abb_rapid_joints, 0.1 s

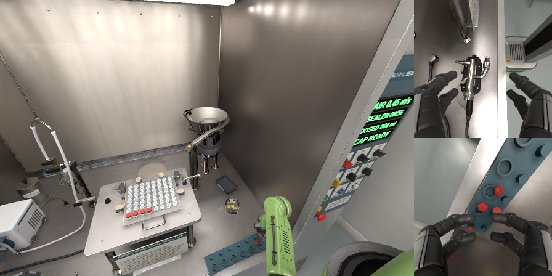R joints 35 -18 51 70 33 -112 -30, 413 -455 52, 11 -16 -98, 86 52 1, 24, tips 18 -20 131, 18 20 131, -18 19 131, -18 -20 130. L joints 41 12 71 9 81 -144 20, 465 411 156, -1 -50 -87, -100 1 0, 94, tips 19 55 146, 18 -55 147, -18 -55 146, -18 55 146. Torso joints 744. Base. Head -21 31. Camera 117 -32 834, 80 -31 -52, -36 -93 0
T_ROB_R: MoveAbsJ [35.5,-18.5,51.3,69.7,32.7,-112.3,-30.4], vmax, fine, tool0;
T_ROB_R: g_MoveTo 24.3;
T_ROB_R: Set_thumb [18.0,-20.3,130.5];
T_ROB_R: Set_index [18.4,20.0,130.6];
T_ROB_R: Set_middle [-18.4,19.4,130.5];
T_ROB_R: Set_ring [-18.4,-19.6,130.2];
T_ROB_L: MoveAbsJ [41.4,12.3,70.9,8.6,80.9,-144.5,20.4], vmax, fine, tool0;
T_ROB_L: g_MoveTo 93.9;
T_ROB_L: Set_thumb [18.7,55.1,146.2];
T_ROB_L: Set_index [18.4,-54.8,146.7];
T_ROB_L: Set_middle [-18.4,-55.5,146.3];
T_ROB_L: Set_ring [-18.4,55.0,146.3];
Set_torso [743.5];
Set_base [0.0,0.0,0.0];
Set_head [-21.0,31.0];

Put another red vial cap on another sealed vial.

T_ROB_R: MoveAbsJ [35.7,-18.1,49.7,69.6,31.1,-109.6,-31.8], vmax, fine, tool0;
T_ROB_R: g_MoveTo 24.5;
T_ROB_R: Set_index [18.4,19.8,130.6];
T_ROB_R: Set_middle [-18.4,18.9,130.1];
T_ROB_R: Set_ring [-18.4,-19.9,130.3];
T_ROB_L: g_MoveTo 94.3;
T_ROB_L: Set_thumb [18.8,55.2,146.2];
T_ROB_L: Set_index [18.4,-54.7,146.8];
T_ROB_L: Set_middle [-18.4,-56.1,146.6];
T_ROB_L: Set_ring [-18.4,55.4,146.2];
Set_base [-0.1,0.0,0.0];
Set_head [-20.9,31.0];
